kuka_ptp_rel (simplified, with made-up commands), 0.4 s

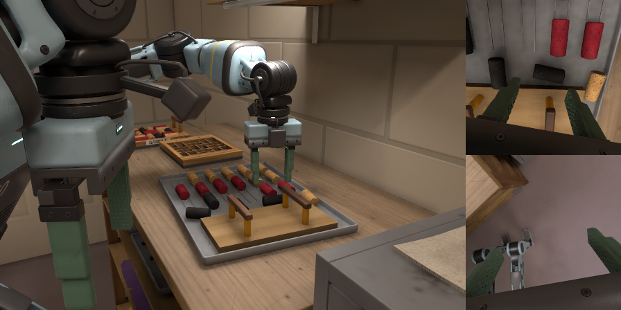R joints 142 73 -77 119 -71 112 -130, 402 -364 192, 0 0 -100, 0 -100 0, 110. L joints 143 19 -111 75 -69 80 -31, 609 115 74, 0 0 -100, 99 14 0, 60. Torso joints 277. Base. Camera 510 -666 369, 2 95 -30, 100 -3 -2

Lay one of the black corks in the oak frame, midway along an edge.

R: PTP_REL {A1 0.02, A2 0.09, A3 0.02, A4 0.07, A5 0.03, A6 0.00, A7 -0.01}
L: PTP_REL {A1 -3.12, A2 0.17, A3 -1.01, A4 -0.41, A5 -2.13, A6 -2.76, A7 0.04}
